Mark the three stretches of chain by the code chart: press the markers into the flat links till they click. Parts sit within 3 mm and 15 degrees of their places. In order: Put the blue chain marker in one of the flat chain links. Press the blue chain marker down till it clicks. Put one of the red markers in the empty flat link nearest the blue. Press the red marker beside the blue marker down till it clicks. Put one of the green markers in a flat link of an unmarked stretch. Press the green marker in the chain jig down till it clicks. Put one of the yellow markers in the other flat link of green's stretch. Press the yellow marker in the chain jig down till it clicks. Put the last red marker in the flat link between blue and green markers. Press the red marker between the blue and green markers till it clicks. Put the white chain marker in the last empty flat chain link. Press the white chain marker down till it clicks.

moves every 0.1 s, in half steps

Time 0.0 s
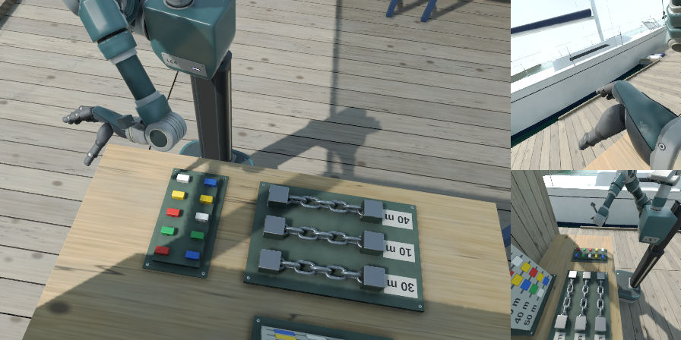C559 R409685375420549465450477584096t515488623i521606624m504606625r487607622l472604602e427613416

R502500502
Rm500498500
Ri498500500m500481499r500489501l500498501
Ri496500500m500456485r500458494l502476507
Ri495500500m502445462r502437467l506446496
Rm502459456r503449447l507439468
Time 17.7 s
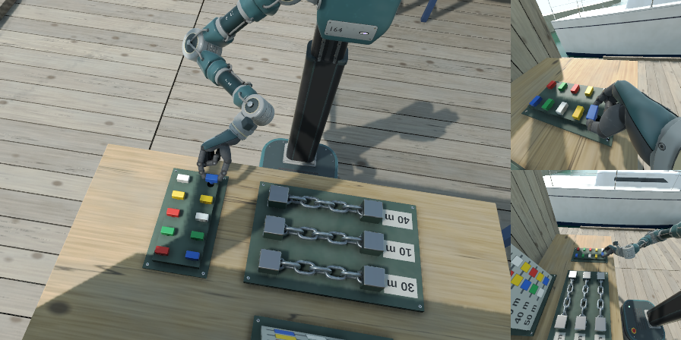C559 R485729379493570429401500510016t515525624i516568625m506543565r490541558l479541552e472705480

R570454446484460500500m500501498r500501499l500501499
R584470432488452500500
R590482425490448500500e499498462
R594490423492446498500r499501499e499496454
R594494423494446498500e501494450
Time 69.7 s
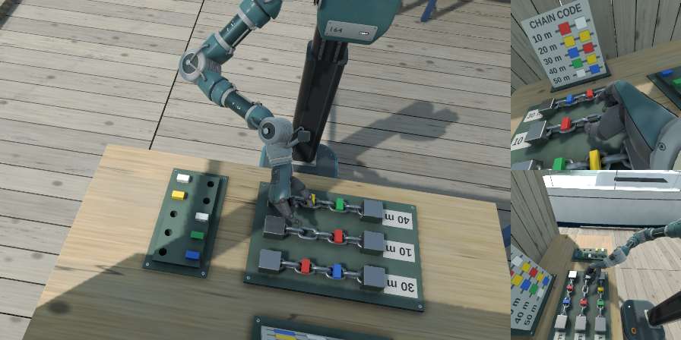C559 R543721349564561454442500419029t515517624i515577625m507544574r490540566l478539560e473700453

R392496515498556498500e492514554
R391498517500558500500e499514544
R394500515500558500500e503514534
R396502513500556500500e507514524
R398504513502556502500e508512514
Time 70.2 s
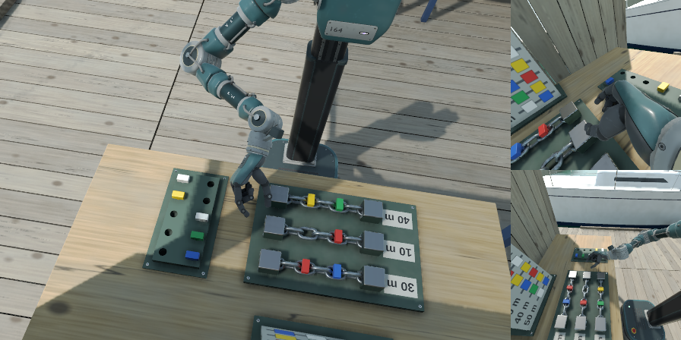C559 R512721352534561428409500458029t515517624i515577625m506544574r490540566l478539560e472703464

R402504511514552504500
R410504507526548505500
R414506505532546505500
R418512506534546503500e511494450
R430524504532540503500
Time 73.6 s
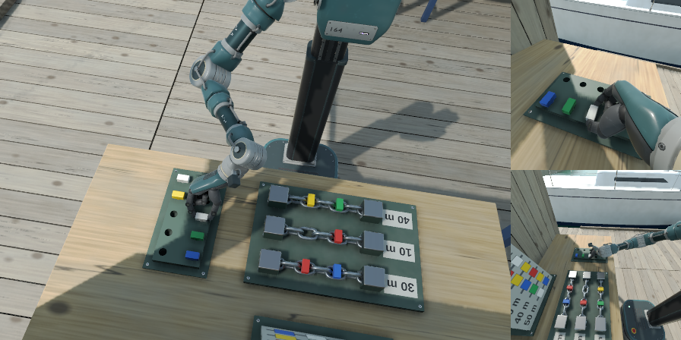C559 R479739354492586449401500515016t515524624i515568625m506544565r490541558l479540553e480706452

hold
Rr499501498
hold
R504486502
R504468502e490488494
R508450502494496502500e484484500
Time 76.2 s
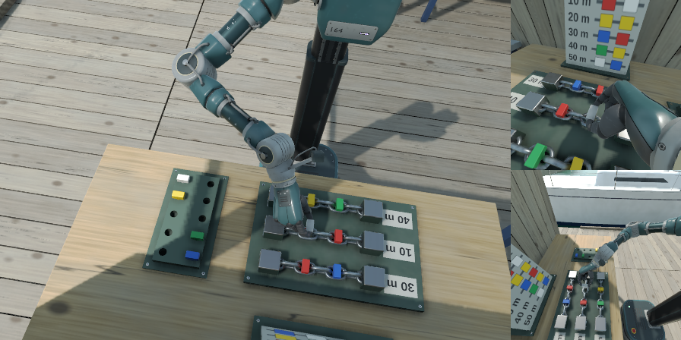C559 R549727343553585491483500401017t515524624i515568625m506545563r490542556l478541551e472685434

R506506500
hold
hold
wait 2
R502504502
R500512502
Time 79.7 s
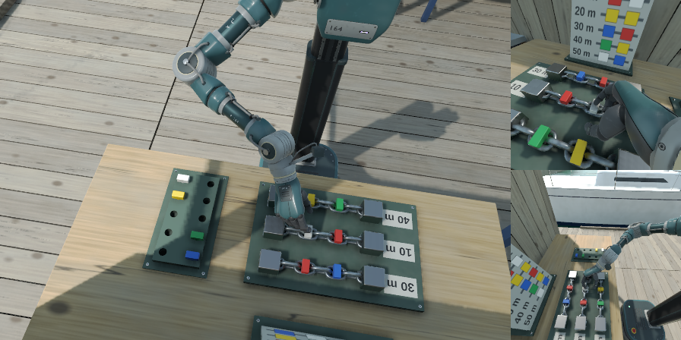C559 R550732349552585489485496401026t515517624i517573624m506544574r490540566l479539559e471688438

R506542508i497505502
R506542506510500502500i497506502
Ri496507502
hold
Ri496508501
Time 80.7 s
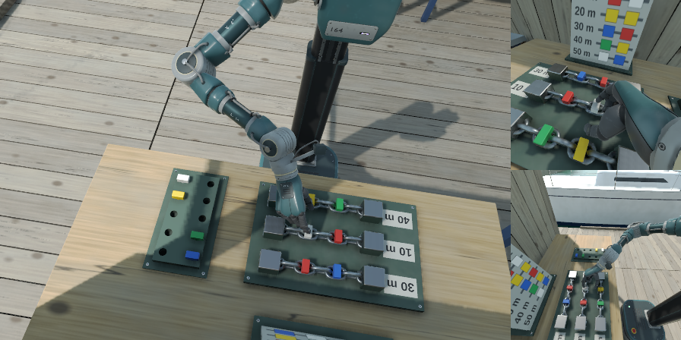C559 R551730350552585491484498401033t515515624i512584626m506544574r490540566l479539559e471687438

R495436548497516482500t500495500i501503499e469488541
R490434576493524474500t500493500i502500500e458490569
R487442596491526470500i503499500e459500593
R487454602489526470500t500495500i502500500e465502603
R489462594491524474500t500496500i501501500
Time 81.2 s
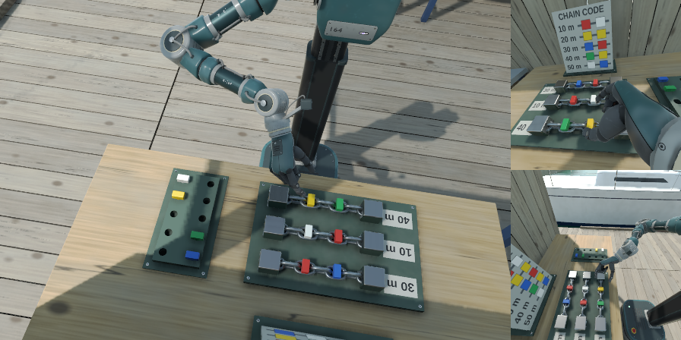C559 R547713372567568471462498408043t515507625i515587626m506544574r490540566l479539559e461686458

R494468580493520478500i500503500
R496478556495514482500t500498500i500502500
R499486536496510488500
R499494518
R502498508
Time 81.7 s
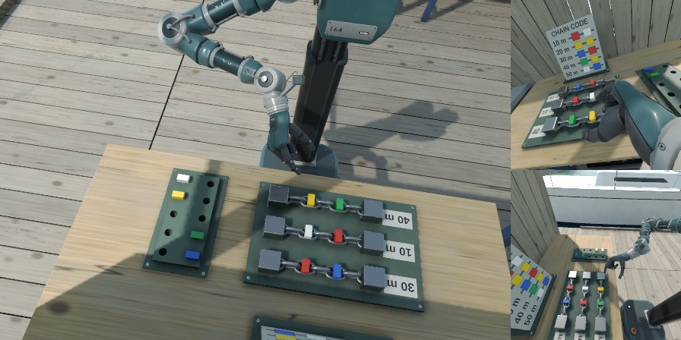C559 R546708382571559462452500412046t515505625i515589626m506544574r490540566l479539559e458685472

hold
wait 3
R502502500
hold
hold
hold
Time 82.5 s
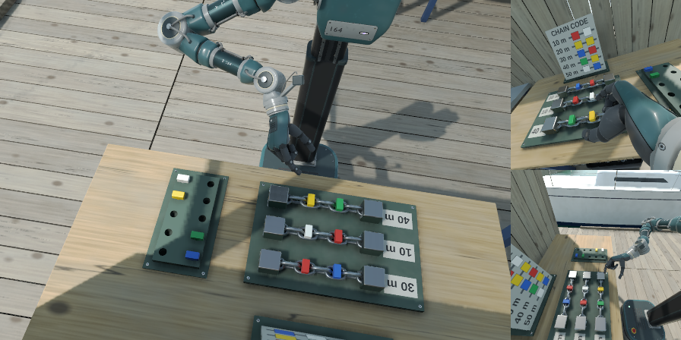C559 R546708382571559462452500412046t515505625i515589626m506544574r490540566l479539559e457685472

hold
hold
hold
hold
hold
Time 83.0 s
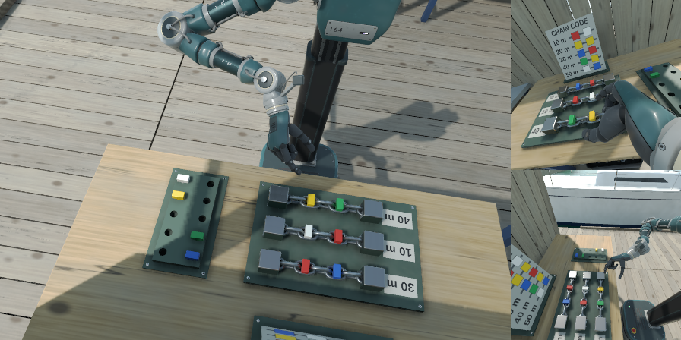C559 R546708382571559462452500412046t515505625i515589626m506544574r490540566l479539559e457685472

done
